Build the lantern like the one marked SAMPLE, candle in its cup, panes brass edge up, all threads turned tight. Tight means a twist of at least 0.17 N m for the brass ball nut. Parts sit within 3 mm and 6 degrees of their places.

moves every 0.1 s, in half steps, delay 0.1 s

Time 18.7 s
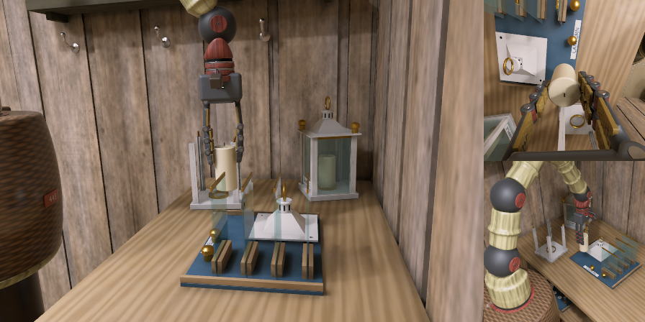C513 R488543463501600499400501502049e420393456

R483422580502502501500
R481424583502502501500
R482430589502502501500
R482440593500504500500
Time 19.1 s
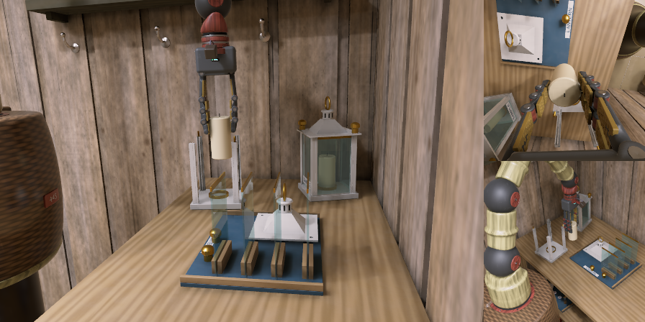C513 R485528479501600500400501503049e411385462

R483452599
R483460603
R483472596502502501500
R483480587
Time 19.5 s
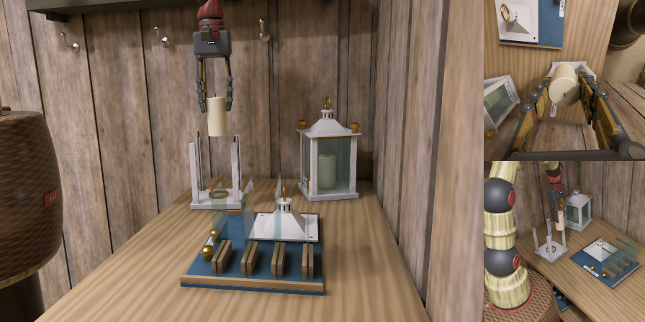C513 R482518499501600499400501505049e405382470

R487492568
R489504551503502499500
R493512528
R496512511
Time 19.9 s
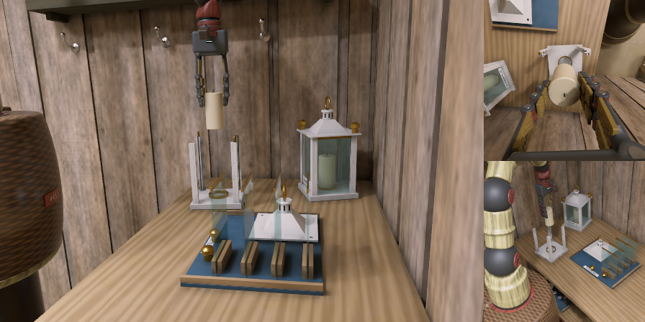C513 R479517515500600499400500507049e405383477

R498506499
R497500496
hold
hold
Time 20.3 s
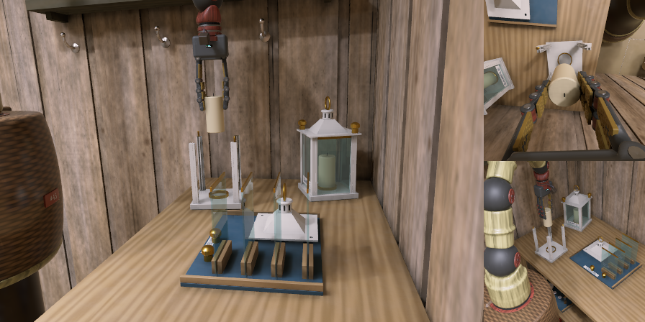C513 R479519516500600500400500507049e406384478

hold
R497508498
R497524498
R497552498
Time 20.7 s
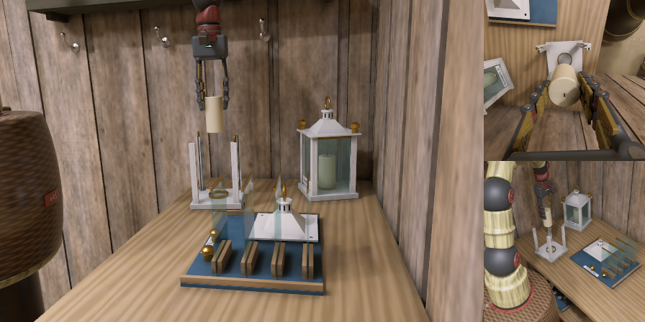C513 R479520517501600500400501507049e406385478

R498574499500500500500
R495594497
R497598498
R497598498
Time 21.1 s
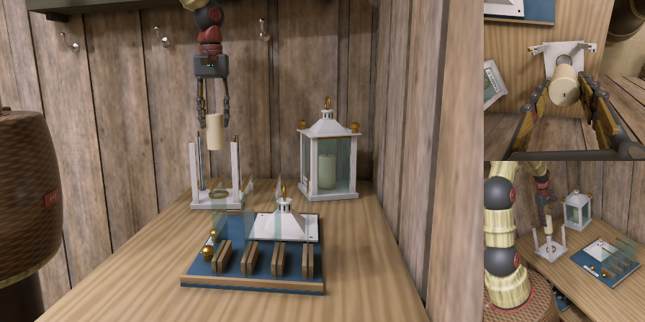C513 R479534517500600500400500507049e412392481

R497596496
R496588495
R497576496
R498554499
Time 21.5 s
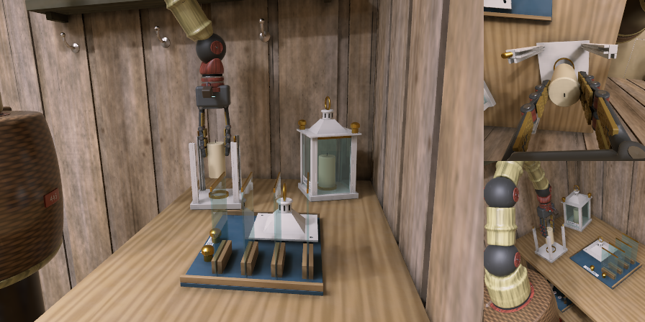C513 R479555517500600499400500507049e421403486

R497538498
R497524498
R497518498
R497514498
